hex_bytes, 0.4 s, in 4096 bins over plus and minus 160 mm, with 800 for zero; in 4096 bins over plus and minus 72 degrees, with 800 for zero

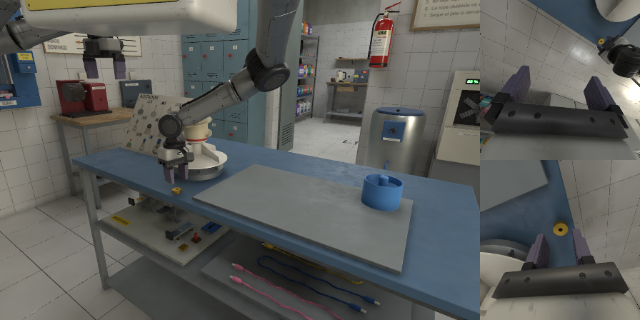R -205 343 821, -1 100 0, -67 -1 -74, 41. L -418 28 887, 0 100 0, 96 0 -29, 94. Base. Camera 404, 0 33 95, 100 -1 0

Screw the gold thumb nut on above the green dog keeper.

7E380499581480580D8F3800800800800800800000800800800
